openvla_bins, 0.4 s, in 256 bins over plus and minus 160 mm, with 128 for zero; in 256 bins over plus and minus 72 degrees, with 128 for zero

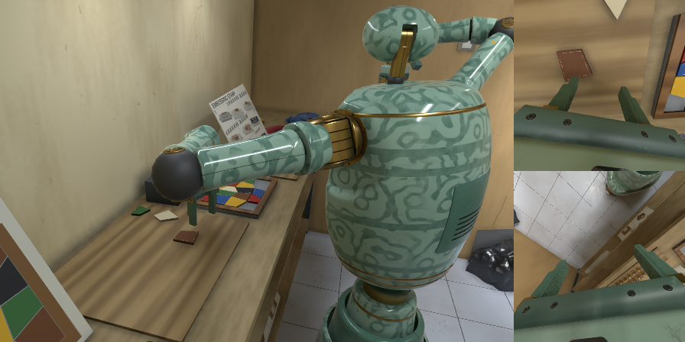R 464 -247 1300, -5 92 40, -77 22 -60, 110. L -147 120 1014, -5 91 41, 56 -32 77, 68. Base. Camera 585, 4 -92 -40

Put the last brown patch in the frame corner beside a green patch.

128 128 128 128 128 128 255 116 145 109 129 104 118 157 128 128 128
